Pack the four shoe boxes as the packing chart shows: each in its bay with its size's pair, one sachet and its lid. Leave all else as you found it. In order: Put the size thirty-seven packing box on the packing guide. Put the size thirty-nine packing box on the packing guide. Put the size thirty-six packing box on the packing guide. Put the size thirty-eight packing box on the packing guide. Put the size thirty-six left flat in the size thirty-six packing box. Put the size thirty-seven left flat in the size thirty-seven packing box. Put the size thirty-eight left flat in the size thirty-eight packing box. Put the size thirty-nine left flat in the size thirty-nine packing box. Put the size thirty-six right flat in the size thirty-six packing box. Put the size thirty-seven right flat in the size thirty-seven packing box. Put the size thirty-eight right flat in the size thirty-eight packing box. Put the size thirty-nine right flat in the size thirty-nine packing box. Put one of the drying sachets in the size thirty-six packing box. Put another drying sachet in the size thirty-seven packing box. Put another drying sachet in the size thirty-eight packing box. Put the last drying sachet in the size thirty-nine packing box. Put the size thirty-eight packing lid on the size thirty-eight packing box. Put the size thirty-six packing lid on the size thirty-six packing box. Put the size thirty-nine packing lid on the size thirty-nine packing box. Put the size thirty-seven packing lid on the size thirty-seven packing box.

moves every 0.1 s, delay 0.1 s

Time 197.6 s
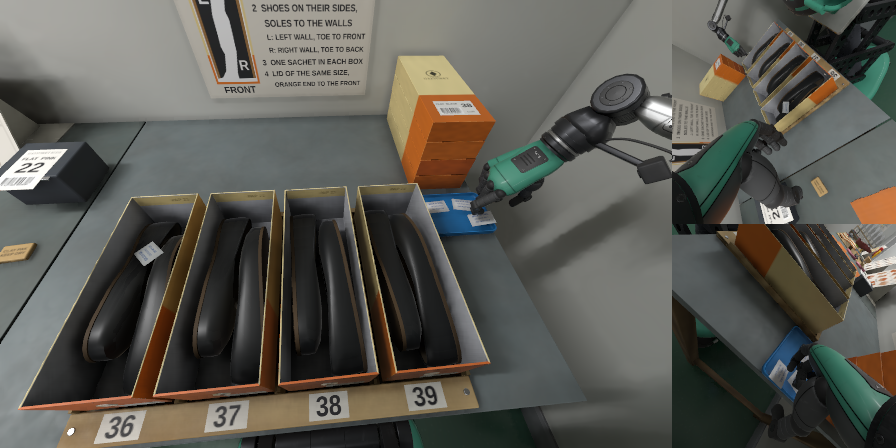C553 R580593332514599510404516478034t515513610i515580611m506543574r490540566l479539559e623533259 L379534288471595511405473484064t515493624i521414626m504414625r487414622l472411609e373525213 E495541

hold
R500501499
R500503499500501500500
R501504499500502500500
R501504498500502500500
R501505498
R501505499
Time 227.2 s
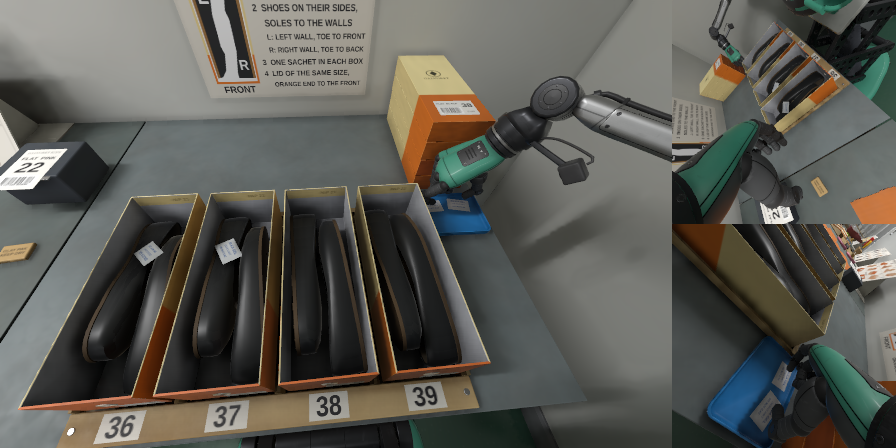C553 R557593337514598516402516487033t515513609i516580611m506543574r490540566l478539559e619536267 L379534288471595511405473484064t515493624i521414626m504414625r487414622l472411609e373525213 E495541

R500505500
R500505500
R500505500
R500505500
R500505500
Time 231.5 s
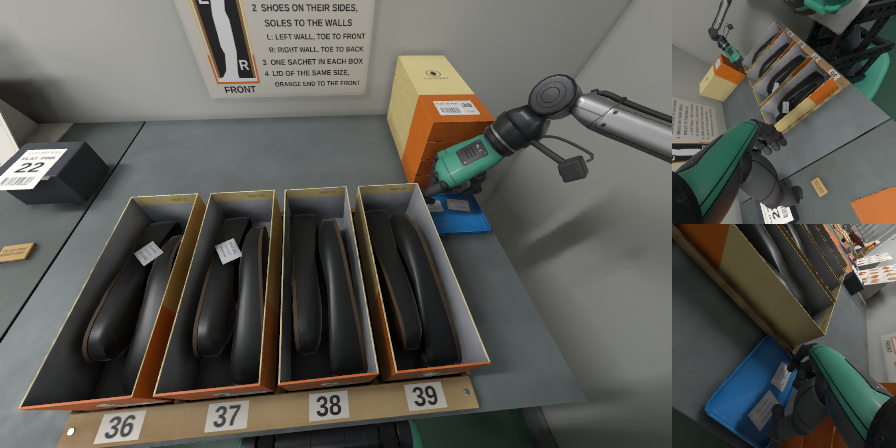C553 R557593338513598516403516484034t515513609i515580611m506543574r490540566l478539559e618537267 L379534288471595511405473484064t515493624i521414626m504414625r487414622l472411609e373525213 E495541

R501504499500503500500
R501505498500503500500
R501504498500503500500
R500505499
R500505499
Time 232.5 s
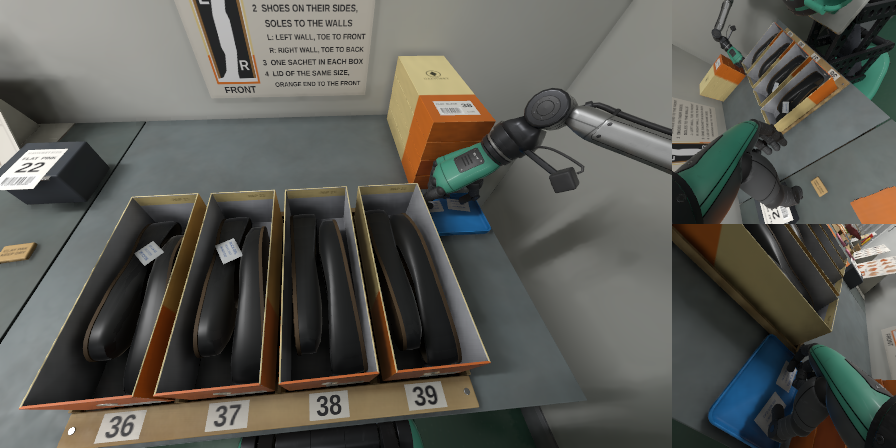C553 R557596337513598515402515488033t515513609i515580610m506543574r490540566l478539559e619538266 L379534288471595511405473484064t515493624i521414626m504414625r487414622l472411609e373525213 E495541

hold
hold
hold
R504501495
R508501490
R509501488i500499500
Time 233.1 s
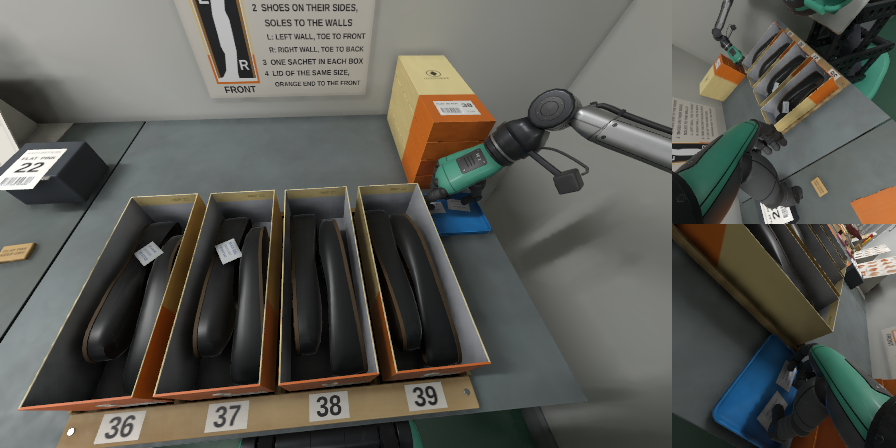C553 R559596336514598515402515488034t515513609i515581610m506543574r490540566l478539559e620538265 L379534288471595511405473484064t515493624i521414626m504414625r487414622l472411609e373525213 E495541

R509501489
R509501490
R507500490
R503499494499500501500
R498498499498500503500
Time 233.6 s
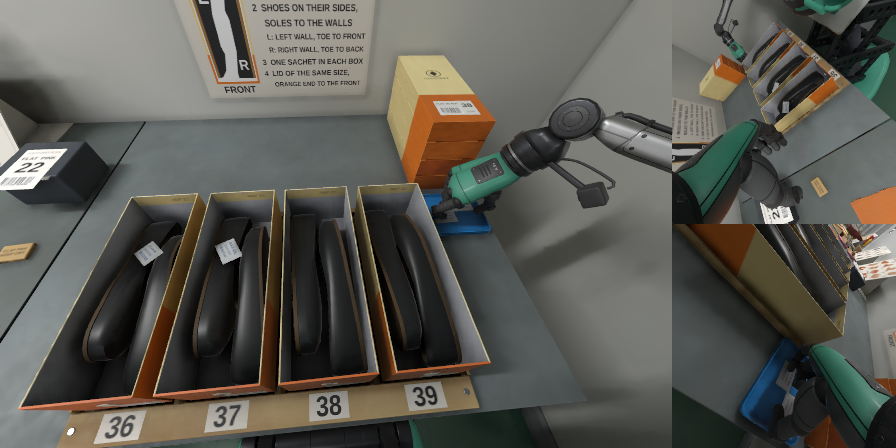C553 R563596330513598515402515488033t515513609i515580610m506543574r490540566l478539559e623536259 L379534288471595511405473484064t515493624i521414626m504414625r487414622l472411609e373525213 E495541

R493499502495500505500
R488501503493499508500
R487503503493499508500
R490505503494499507500
R495507501
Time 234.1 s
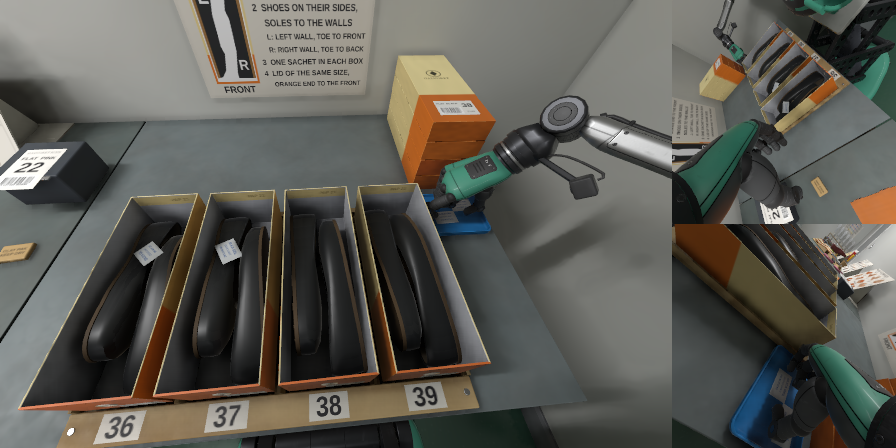C553 R557597331502600505401503487033t515513609i515580610m506543574r490540566l478539559e621538262 L379534288471595511405473484064t515493624i521414626m504414625r487414622l472411609e373525213 E495541

R498508500
hold
R501502500
Ri500501501
Ri500502501
Rt501504498i501498498
Rt501506497i501496498
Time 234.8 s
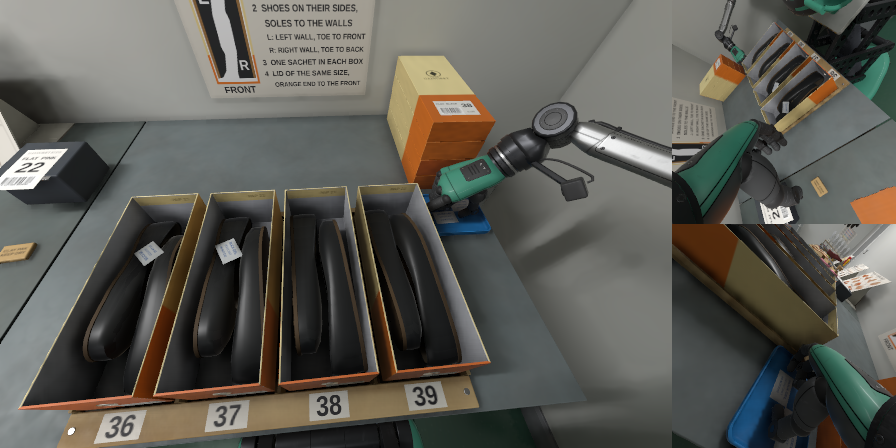C553 R556599331499600503401500486033t515513609i516579610m506543574r490540566l478539559e620539264 L379534288471595511405473484064t515493624i521414626m504414625r487414622l472411609e373525213 E495541

R501503500i501495498
R500502500t500504499i500496500
R500502500t500504500i500495500
Ri500495500
R501502500t500499500i500499500
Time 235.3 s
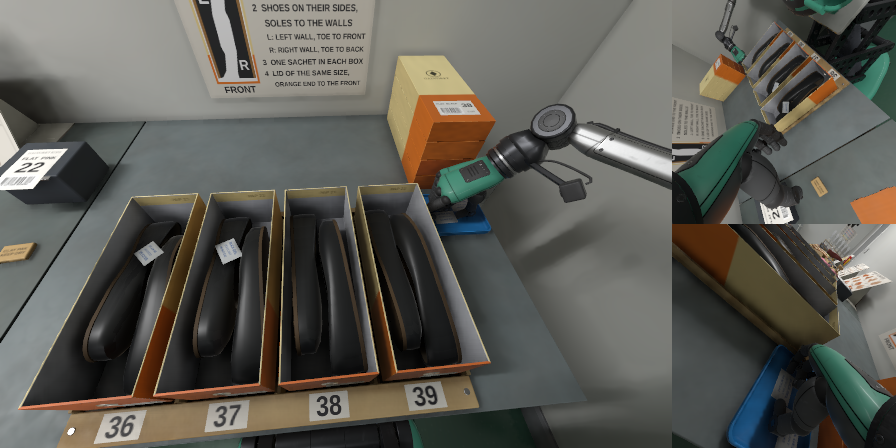C553 R556600331500600503401500486024t516519606i516574607m506543574r490540566l478539559e620540264 L379534288471595511405473484064t515493624i521414626m504414625r487414622l472411609e373525213 E495541

Rt500502499i500497499m500500498r500500499l501500499
Rt500503499m500500497r500500497l501500497
R501501500i501497500m500500497
R501498500m500500497r500500497
R500492500m500500497r500500497l500500498
R500481500t501503499i500496499m500500497l500500498
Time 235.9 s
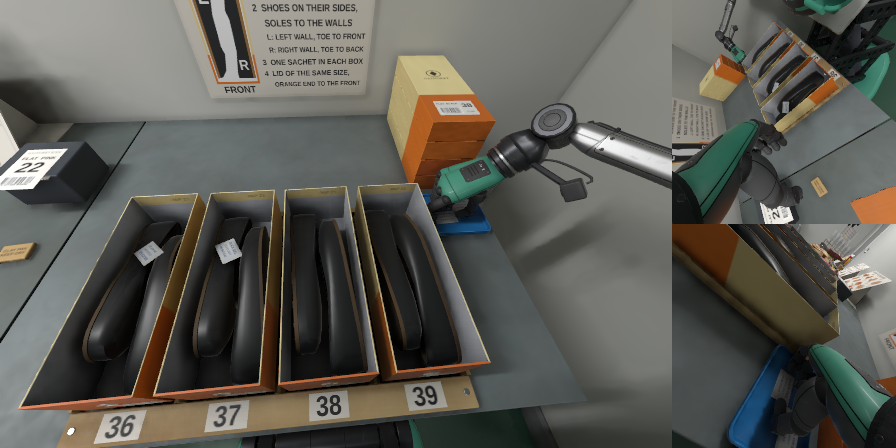C553 R557599331500600503401500486023t516520606i517573607m506543570r490540562l479539557e620539264 L379534288471595511405473484064t515493624i521414626m504414625r487414622l472411609e373525213 E495541

R500464500
R498450499500501500500t501504500i500495499m500500497r500501497l500501498
R490447495499504500500e502486499
R479453491499507500500e502487499
R463468484499513500500t500504499m500501498r499501499l500501498e502491498
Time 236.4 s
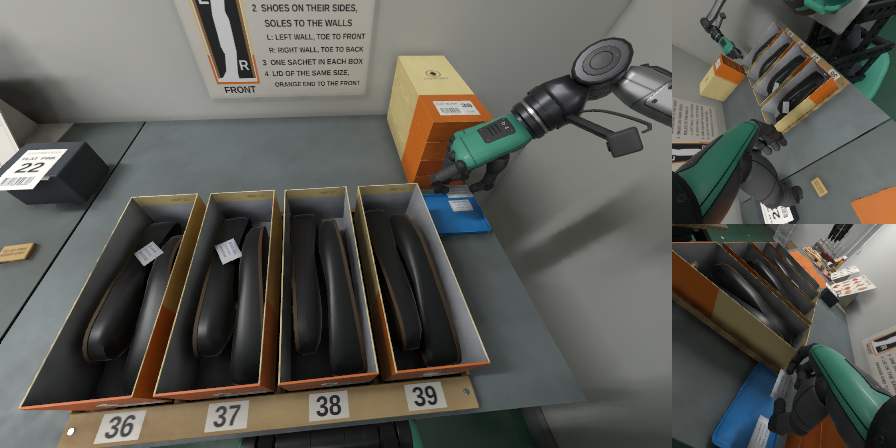C553 R554577330500600503400500490023t517520607i517573608m506543566r490541559l479540554e621535263 L379534288471595511405473484064t515493624i521414626m504414625r487414622l472411609e373525213 E495541

R448482478499519500500
R440489475499522501500
R438492474499523501500
R437495474499523501500
R437498474500523501500e479498532
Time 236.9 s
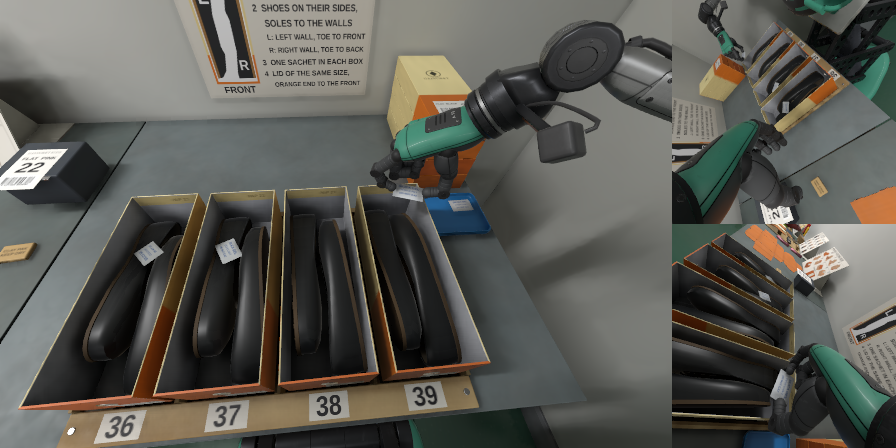C553 R525568317501600501404501527023t517520607i517573608m506544565r490542558l478541552e619532267 L379534288471595511405473484064t515493624i521414626m504414625r487414622l472411609e373525213 E495541

R438502474500523501500e470497539
R441506475500522501500
R453513480500518502500
R468520487500512501500
R484524493500506501500
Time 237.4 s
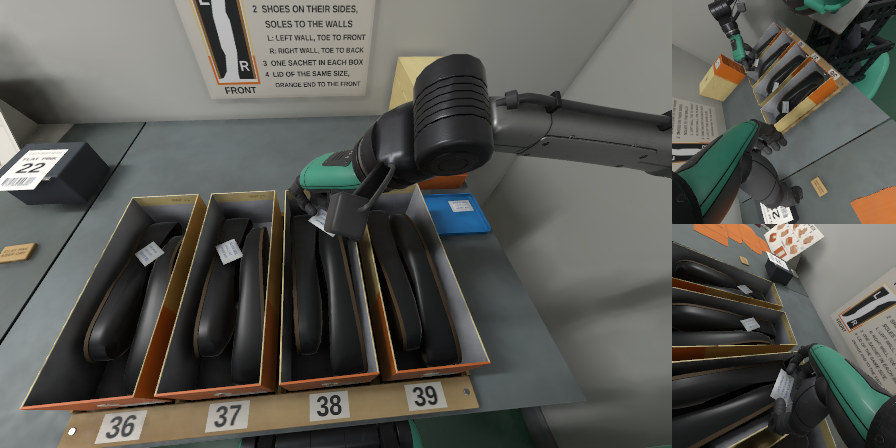C553 R496572305500600500420500560023t517520607i517573608m506544565r490542558l478541552e602533287 L379535288471595511405473484064t515493624i521414626m504414625r487414622l472411609e373525213 E495541

R495524498
R501518500
R501511500500500500500
hold
hold
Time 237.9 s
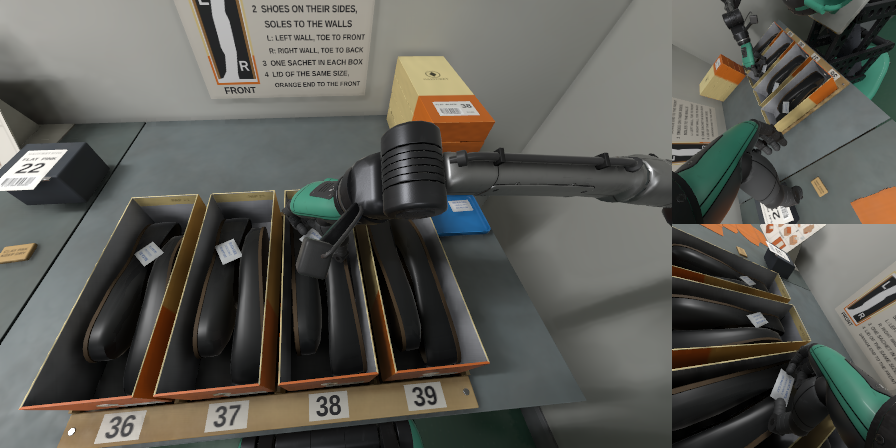C553 R493582303500600500422500563023t517520607i517573608m506544565r490542558l478541552e598538289 L379534288471595511405473484064t515493624i521414626m504414625r487414622l472411609e373525213 E495541

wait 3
Rt500503499i501497499r500501499
R500499500t500501500i500499500r500501500
R500498500t500499500i500501500r500499500
R500496500t500498500r500499500
R500489500t500497500i500503500e499491502
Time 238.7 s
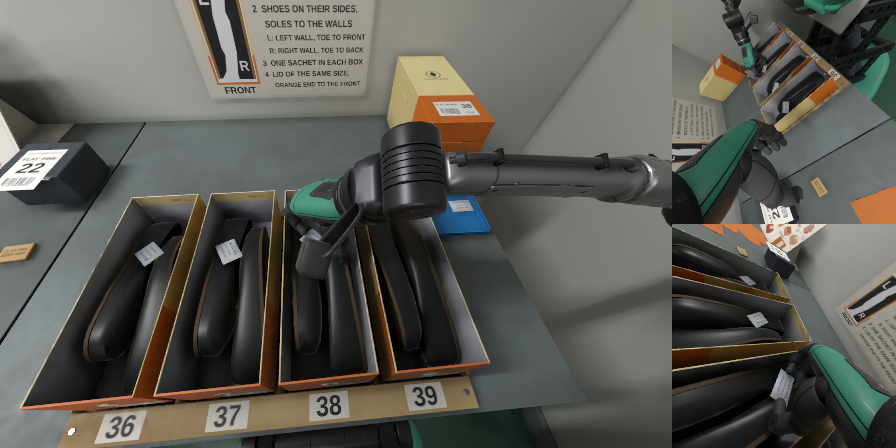C553 R493582304500600500422500563023t516520607i517573608m506544565r490542558l478541552e598538289 L379534288471595511405473484064t515493624i521414626m504414625r487414622l472411609e373525213 E495541

R501480500t499497500i499503500
R508473503500498499500t499495503i499507503m500499504r500500503l500499501
R517471506501495499500m500500506l501497503
R532478512501491498500m500500506r500499503l501498505
R547486517501487497500m500500506r500498504l500500504
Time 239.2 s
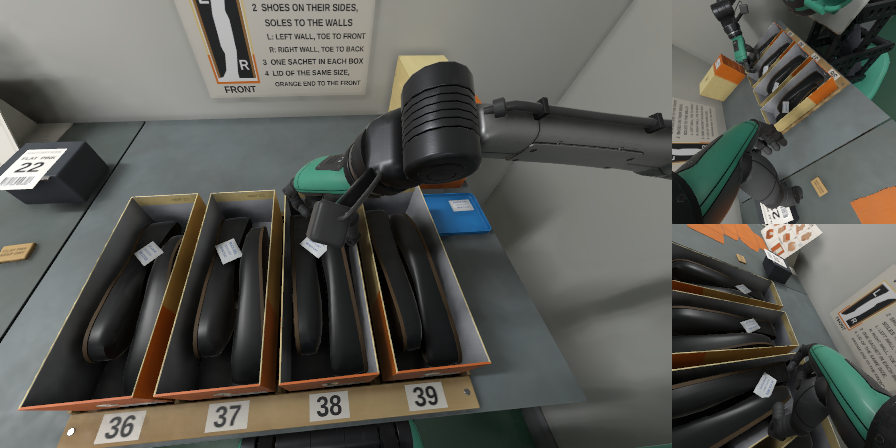C553 R497571305501600501420500560032t516514609i516579610m506544568r490541560l478540553e602532287 L379534288471595511405473484064t515493624i521414626m504414625r487414622l472411609e373525213 E495541

R556492521501484496500l500500503
R560495523502483495500r500500502
R561498524502483495500m500500501r500500502l500500502
R561499524501482495500
R562501523501482495500r500500502l501500502
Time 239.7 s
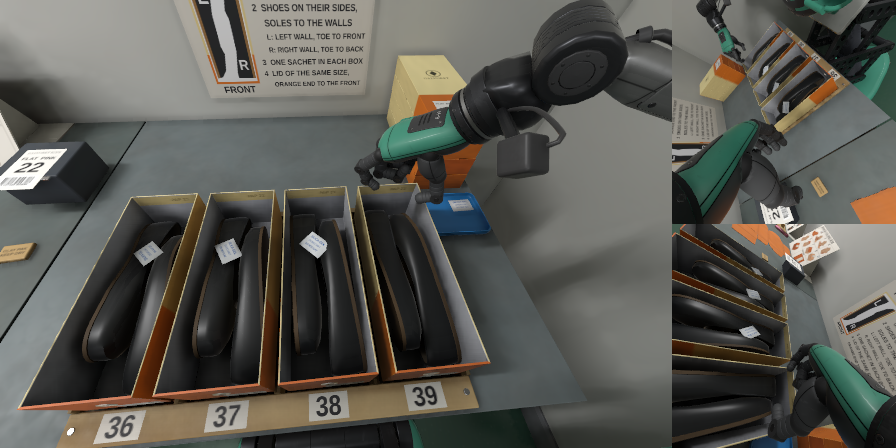C553 R526566317507600505407505536034t516513610i516581611m506544574r490539564l478539558e619531268 L379534288471595511405473484064t515493624i521414626m504414625r487414622l472411609e373525213 E495541

R562503523502482496500r500501501l501500501e509496481
R562505523502482495500r500501501
R560506523502483495500
R553512522502485495500
R544520520502487496500
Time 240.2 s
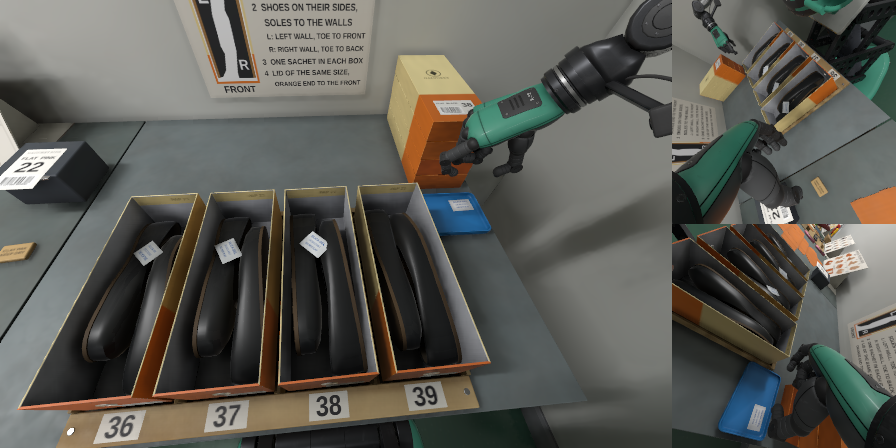C553 R560568330512599512401511504034t516513610i516581611m506544574r490540566l479539559e624530258 L379534288471595511405473484064t515493624i521414626m504414625r487414622l472411609e373525213 E495541

R529530516501491497500
R515539512500495498500
R505541507
R501536504501500499500
R499525502
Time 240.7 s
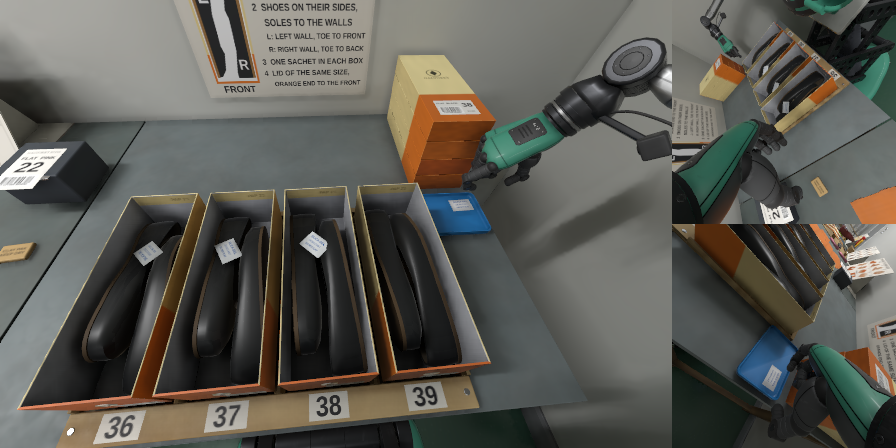C553 R574585338513598515402515490034t516513610i516581611m506544574r490540566l479539559e623534260 L379534288471595511405473484064t515493624i521414626m504414625r487414622l472411609e373525213 E495541

R499514501
R500506500
hold
hold
hold
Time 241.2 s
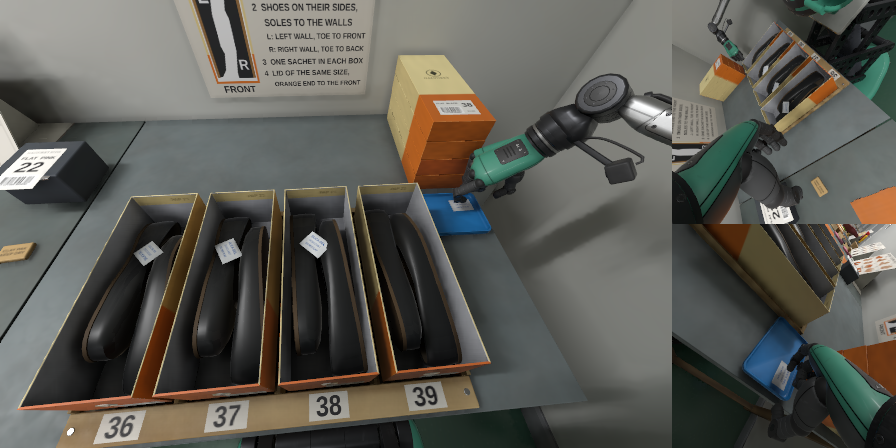C553 R574592339514598516402515490034t516513610i516581611m506544574r490540566l479539559e622535260 L379534288471595511405473484064t515493624i521414626m504414625r487414622l472411609e373525213 E495541

R500501500
R500502500
R500504500
R500504500499500499500
R500505500
R500505500
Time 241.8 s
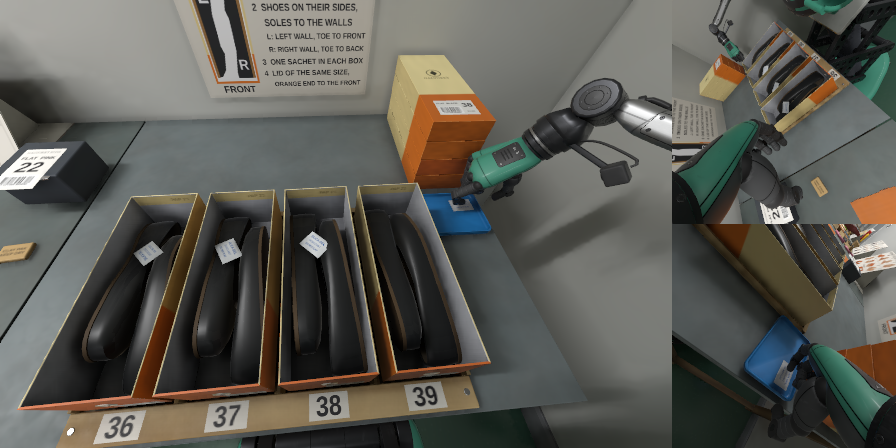C553 R573594339515598515402516490034t516513610i516581611m506544574r490540566l479539559e622536261 L379534288471595511405473484064t515493624i521414626m504414625r487414622l472411609e373525213 E495541

R501505500e500497500
R501505500
R500505500
R500500500
hold
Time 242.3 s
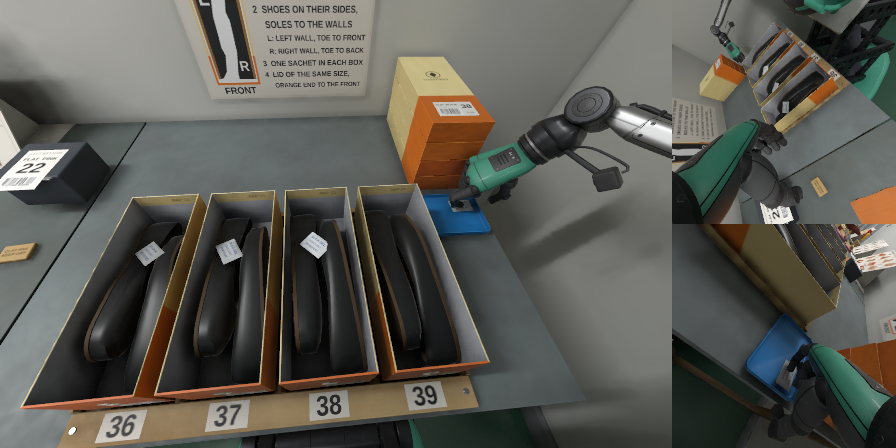C553 R574596339514598515402516490033t516513610i516579610m506544574r490540566l479539559e622536262 L379535288471595511405473484064t515493624i521414626m504414625r487414622l472411609e373525213 E495541

hold
R500500499i499501500
hold
L500499500
hold
R495500499
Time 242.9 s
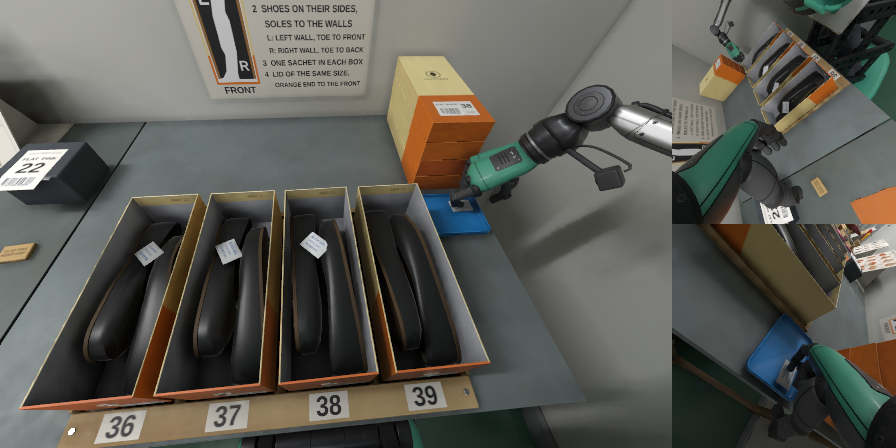C553 R574596339515598515402516490034t516513610i515580610m506544574r490540566l479539559e622536261 L379534288471595511405473484064t515493624i521414626m504414625r487414622l472411609e373525213 E495541

R489501497
R485501496
R484501497
R484501497
R485501497
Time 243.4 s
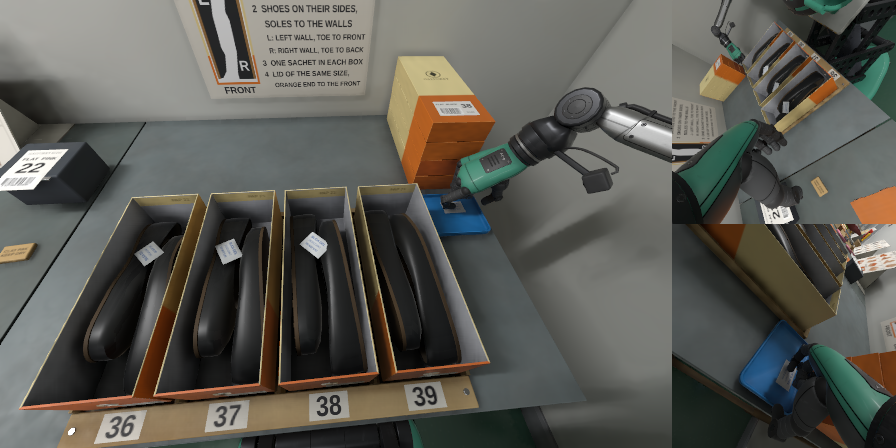C553 R568596338515598515402516490033t516513610i515580610m506544574r490540566l479539559e621536262 L379534288471595511405473484064t515493624i521414626m504414625r487414622l472411609e373525213 E495541

R489499498500500501500i499502501
R493498500499500502500
R493498501496500505500
R490500502493500508500
R489503503493499508500i500499500
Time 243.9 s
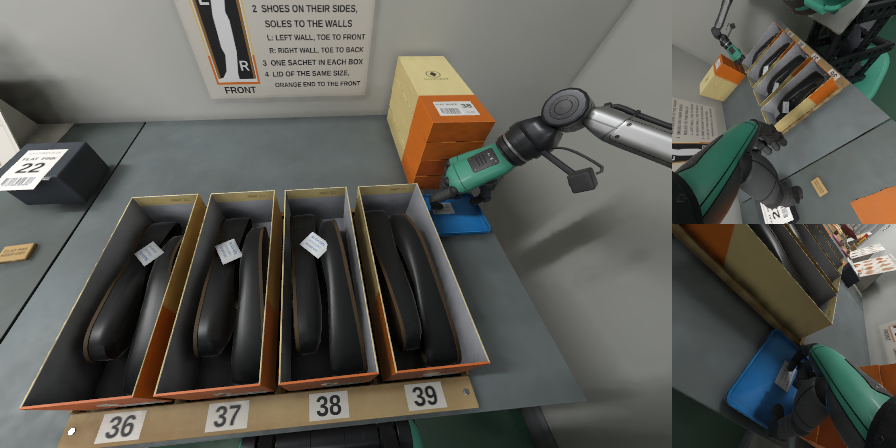C553 R562596337511599512401512490034t515513610i515581611m506544574r490540566l479539559e620537264 L379534288471595511405473484064t515493624i521414626m504414625r487414622l472411609e373525213 E495541

R490505503494499507500
R493506502496500505500
R497507500
R500506500
hold
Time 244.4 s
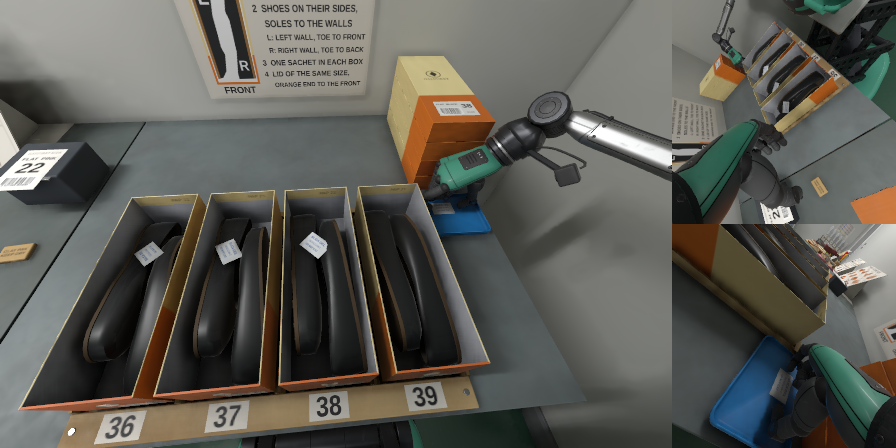C553 R557599337500600503401501489034t516513610i515580611m506544574r490540566l479539559e617540268 L379534288471595511405473484064t515493624i521414626m504414625r487414622l472411609e373525213 E495541

hold
Rt500500499
Rt500501499i501499499
Rt501505497i501495497
R501503499
Rt501505498
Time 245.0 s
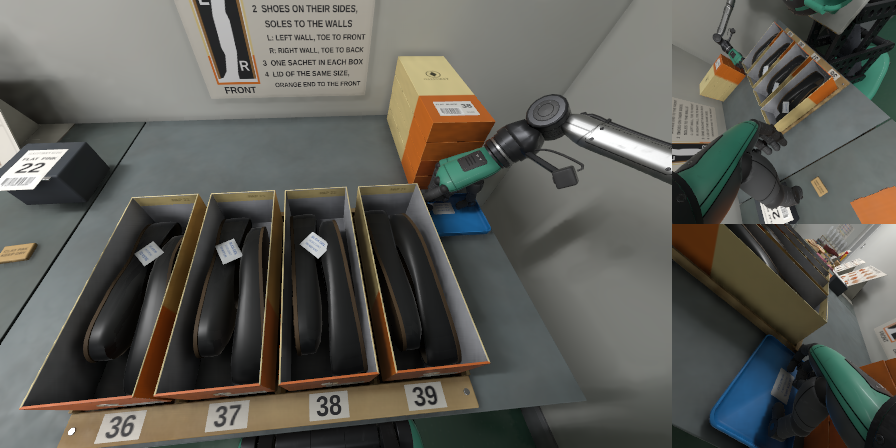C553 R557599337500600503401500489030t516516608i516577608m506544574r490540566l479539559e617540268 L379534288471595511405473484064t515493624i521414626m504414625r487414622l472411609e373525213 E495541

R501501500t500504499i500495500
R500501500t500505499
R500501500t500504500i500495501
Rt500501500i500499500
Rt500503499i500497498m500500497r500500497l500500498
hold
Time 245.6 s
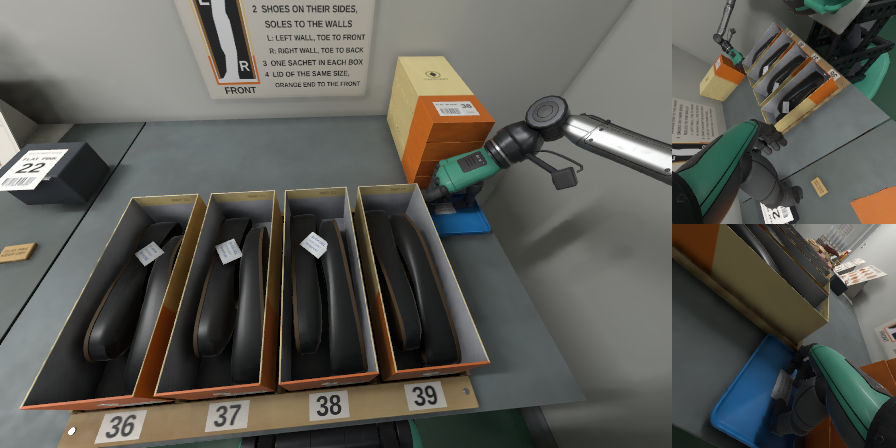C553 R557600337500600503401501489024t516520607i516574608m506544574r490540566l479539559e617540268 L379534288471595511405473484064t515493624i521414626m504414625r487414622l472411609e373525213 E495541

Rt501504499i501496499m500500497r500500497l501500497
R500497500m500500497r500500497
R500492500m500500497r500500497l501501498
R500479500m500500497l500500498
R500464499i500496499m500500497r500500497l500500498
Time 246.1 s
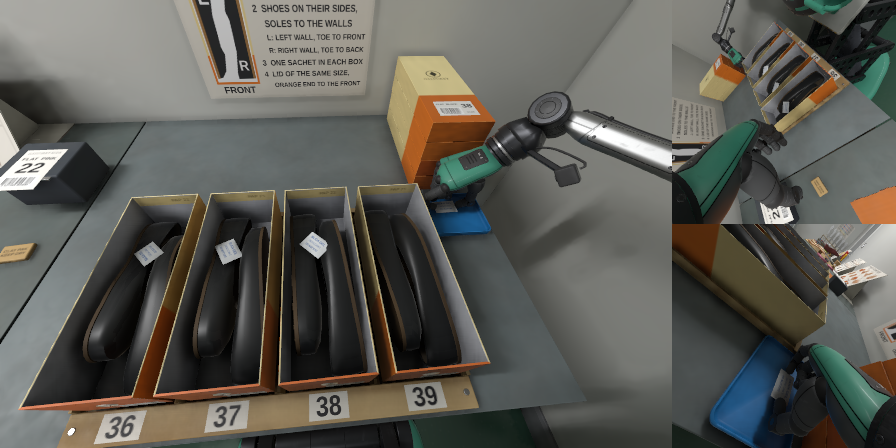C553 R557597337500600503401501489023t517520606i517573607m506544569r490540561l479540556e617540268 L379534288471595510405473484064t515493624i521414626m504414625r487414622l472411609e373525213 E495541

R498453498500501500500e503485498
R494447496500503500500m500500497r500501498l500501498e503483498
R484453488499511500500
R471466478499520501500
R461479470499527501500m500501499r500501499l500501499
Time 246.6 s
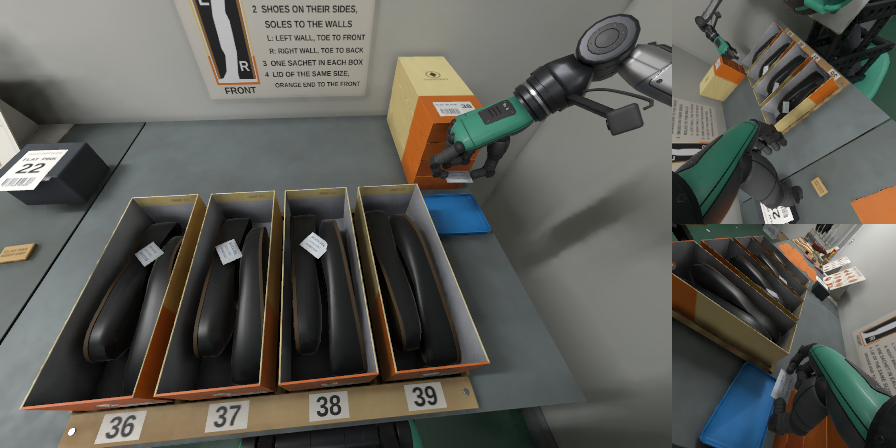C553 R553573334501600503400501501023t517520606i516573607m506544565r490541558l479541553e620533266 L379534288471595511405473484064t515493624i521414626m504414625r487414622l472411609e373525213 E495541

R455487466499531501500
R453496465499533501500
R455503466498532501500
R464511472499525502500
R476519482500517502500
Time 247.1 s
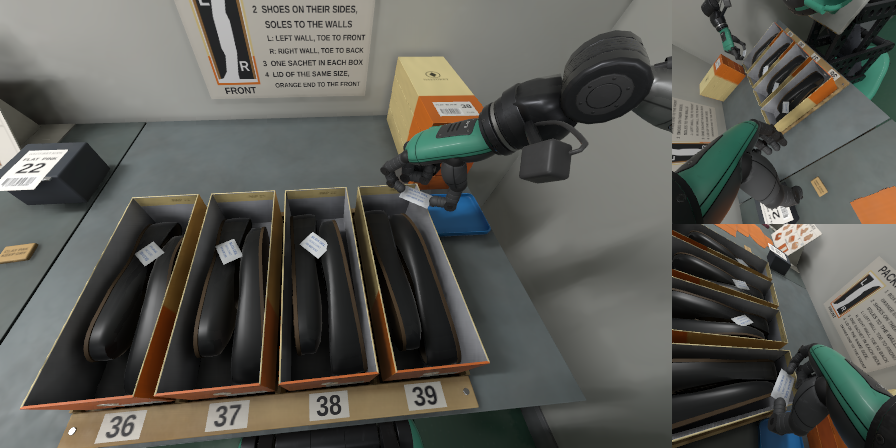C553 R529570315501600501416501554024t517520606i516573607m506545564r490541558l478541552e623531261 L379534288471595511405473484064t515493624i521414626m504414625r487414622l472411609e373525213 E495541

R487523490499509501500
R496524496
R500519499500501500500
R500512500
R500505500
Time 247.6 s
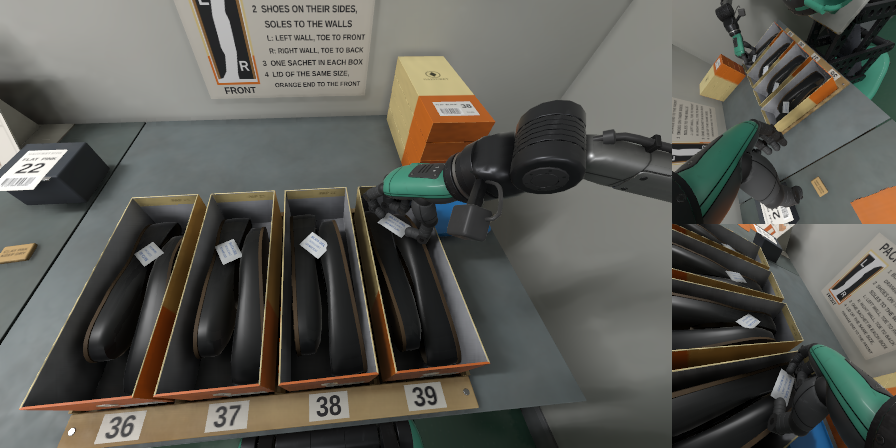C553 R524581312500600500423500563024t517520606i516573607m506545564r490541558l478541552e621534262 L379534288471595511405473484064t515493624i521414626m504414625r487414622l472411609e373525213 E495541

hold
hold
Rr499501500
R500498500t500502500i501498500r500501500
R500497500t500499500i500501500r500499500
R500495500r500499500
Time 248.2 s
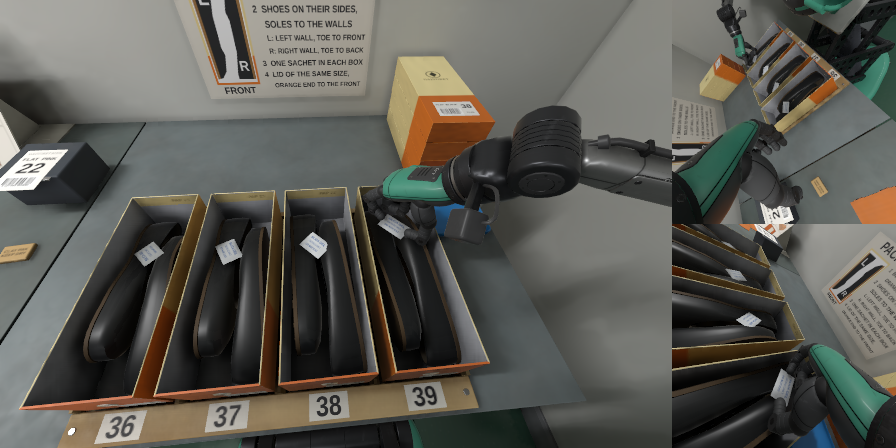C553 R525582312500600500423500563024t517520607i517573608m506545564r490542557l478541552e621534262 L379534288471595511405473484064t515493624i521414626m504414625r487414622l472411609e373525213 E495541

R500487500t500498500i499502500e500493501
R501476502500499500500t499497500i499503500m500500501r500500501l500500501
R505467510501497500500t499494503i499506503m500499504r500500502
R509464521502493499500m500499507r500498503
R516466536503489499500t499496502m500499507r500499505l501498503
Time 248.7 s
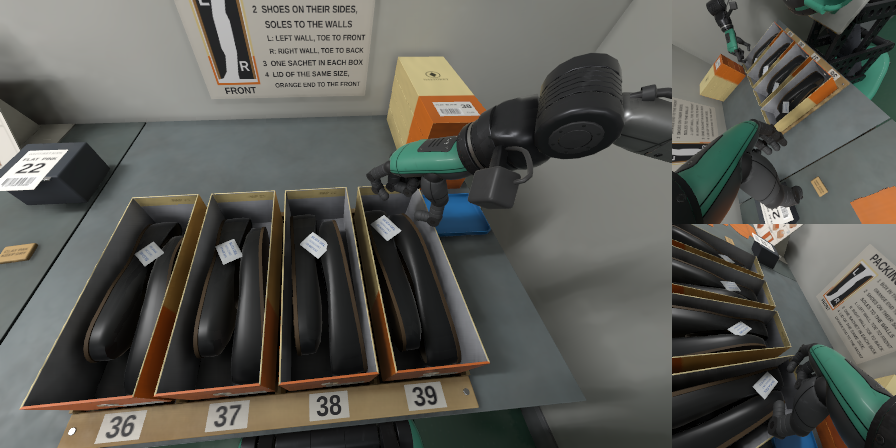C553 R526570315500600501421499561030t516516608i516578609m506544566r490541559l478541553e621531263 L379534288471595511405473484064t515493624i521414626m504414625r487414622l472411609e373525213 E495541

R521470549504485499500t499499501m500500506l500499503
R525472556505483498500
R526473558505482498500m500500502r500500502l500500502e485495524
R526476559505482498500r500500502
R526479559506482498500r500500502l500500502
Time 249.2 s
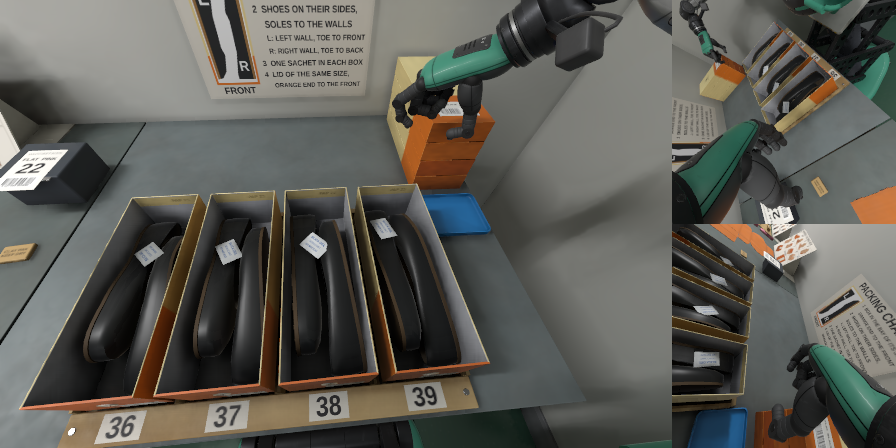C553 R538554343501600509406498535033t515513610i515580611m506544574r490540564l478540557e616529272 L379534288471595511405473484064t515493624i521414626m504414625r487414622l472411609e373525213 E495541

R527486558506482498500l500500502
R527493558506482498500r500501501
R523499551506484498500l501499502
R519502543505487498500r500500501l501499501
R517504536504490498500
